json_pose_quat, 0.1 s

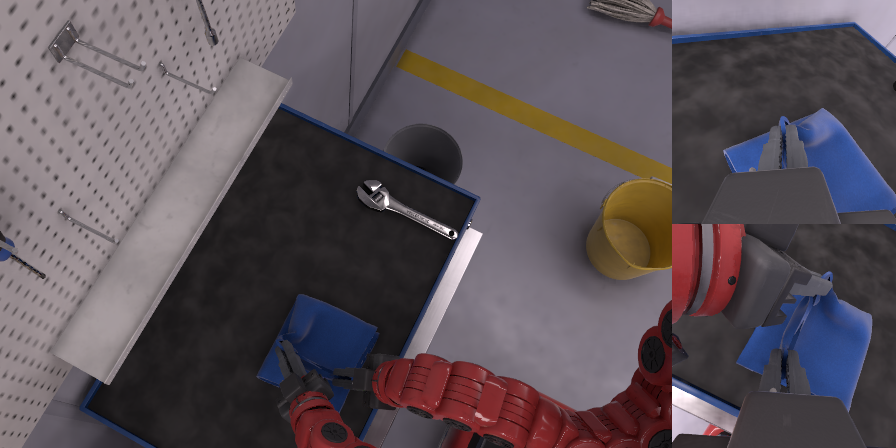R 556 89 65, 54 11 -84, 36 -92 11, 5. L 661 92 63, 62 -49 -61, -41 -87 28, 4. Camera 494 224 1313, 15 -28 -95, -89 -46 0
{"right": {"position": [0.556, 0.089, 0.065], "rotation": [0.000, 0.938, 0.195, 0.287], "gripper": 0.005}, "left": {"position": [0.661, 0.092, 0.063], "rotation": [0.218, 0.886, -0.138, 0.384], "gripper": 0.004}}

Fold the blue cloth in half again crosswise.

{"right": {"position": [0.554, 0.099, 0.051], "rotation": [0.002, 0.936, 0.199, 0.292], "gripper": 0.000}, "left": {"position": [0.660, 0.103, 0.051], "rotation": [0.228, 0.884, -0.134, 0.387], "gripper": 0.000}}
